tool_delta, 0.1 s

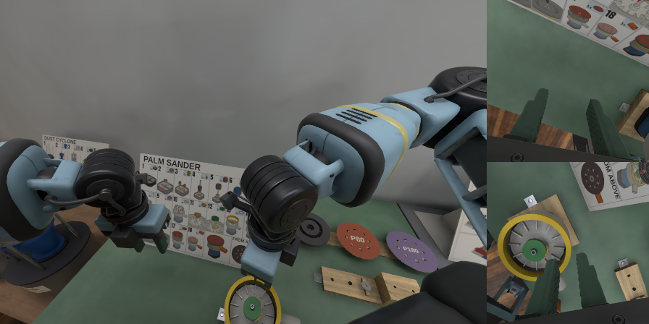R 41 361 148, 0 100 1, 43 -1 90, 20. L -209 386 200, 0 100 0, 100 0 -5, 44. Base. Head -16 36. Camera 565, 0 59 80, 100 0 0

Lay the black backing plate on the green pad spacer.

R500500495500499500500 L500500500 B500500500
